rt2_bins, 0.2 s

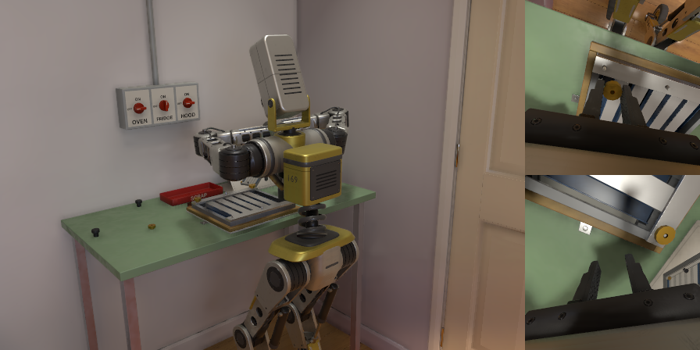R 379 -207 87, 0 0 -100, 83 55 0, 38. L 208 -121 110, 0 1 -100, -6 100 1, 25. Base. Camera -1125 1067 652, 75 -61 -27, -64 -77 -3

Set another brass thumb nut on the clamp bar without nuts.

0 128 128 128 128 128 128 167 123 116 128 128 128 128 219 128 128 128
